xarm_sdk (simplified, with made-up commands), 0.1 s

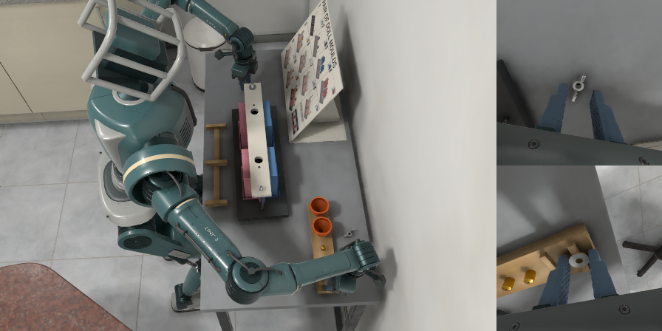R 419 -465 38, -29 12 -95, -38 -93 0, 24. L 371 302 47, 0 0 -100, 60 80 0, 29. Base. Camera 149 -899 1378, 9 54 -84, 97 -24 -5
right.set_servo_cartesian([419.2, -465.3, 37.7, -179.8, 18.0, -22.2])
right.set_gripper_position(183)
left.set_servo_cartesian([371.4, 301.6, 47.1, 179.9, -0.1, 143.2])
left.set_gripper_position(220)
base.move(0.0, 0.0, 0.0)

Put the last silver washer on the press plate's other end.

right.set_servo_cartesian([419.2, -465.3, 37.9, -179.7, 18.0, -22.2])
right.set_gripper_position(2)
base.move(-0.2, 0.2, 0.0)
